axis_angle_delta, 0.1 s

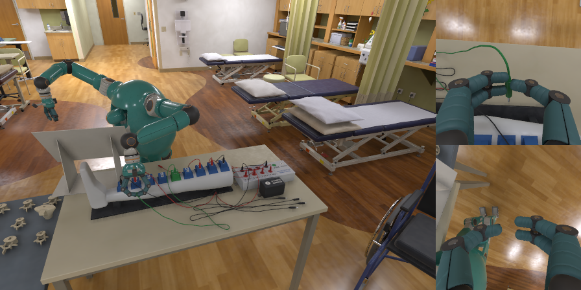R 370 -342 259, -1 2 -100, 0 -100 -2, 19, tips 0 -18 130, 12 17 131, -12 18 130. L 429 572 199, 22 32 -92, 85 -53 1, 2, tips 0 11 129, 12 -8 130, -12 -9 130. Base. Camera 865 1335 912, -69 -54 -49, -63 78 2

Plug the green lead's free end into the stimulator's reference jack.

right position: 0.0 0.0 0.0; gripper: 1.9; thumb: 0.0 -0.1 0.0; index: 0.0 0.0 0.0; middle: 0.0 0.0 0.0
left position: -0.2 -0.4 0.8; rotation: 0.28 -0.07 -0.96 7.4; gripper: 0.0; thumb: 0.0 -1.6 -1.2; index: 0.0 1.4 -0.8; middle: 0.0 1.5 -0.9
base: 0.0 0.0 0.0
